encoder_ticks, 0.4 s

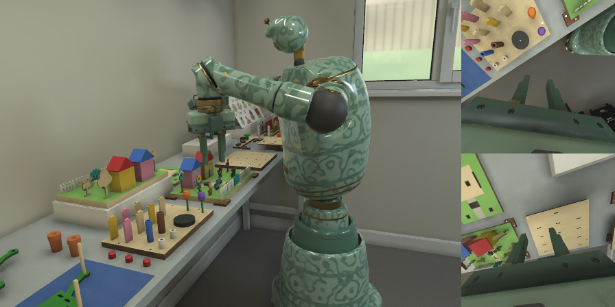R joints 100 62 -71 132 147 -129 -30, 387 -249 174, 1 1 -100, -54 -84 -1, 44. L joints 102 72 -73 110 146 -135 14, 453 380 187, 0 0 -100, -97 -26 0, 34. Torso joints 241. Base. Camera 499 1231 420, -10 -96 -25, -99 12 -5
3190,2754,1242,3547,3725,577,1704,44,3209,2866,1218,3297,3706,517,2203,34,241,0,0,2048

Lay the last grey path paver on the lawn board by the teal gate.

3183,2962,1288,3514,3783,520,1523,44,3210,2866,1218,3298,3706,517,2203,34,241,0,0,2048
